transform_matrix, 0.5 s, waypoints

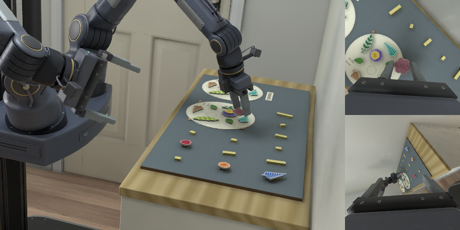R 371 -344 247, 66 63 -42, -30 -29 -91, 110. L 575 130 77, 28 24 -93, 65 -76 0, 47. Base. Camera 724 -1320 653, -22 89 -39, 96 27 8
right matrix: 0.693 -0.300 0.655 0.371 -0.721 -0.294 0.628 -0.344 0.004 -0.907 -0.420 0.247; gripper: 0.110
left matrix: 0.703 0.651 0.284 0.575 0.606 -0.759 0.240 0.130 0.372 0.004 -0.928 0.077; gripper: 0.047
base: 0.000 0.000 0.000

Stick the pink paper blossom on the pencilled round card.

right matrix: 0.693 -0.300 0.655 0.371 -0.721 -0.296 0.627 -0.344 0.006 -0.907 -0.421 0.247
left matrix: 0.712 0.645 0.277 0.492 0.600 -0.764 0.236 0.186 0.364 -0.002 -0.931 0.058
base: 0.000 0.000 0.001
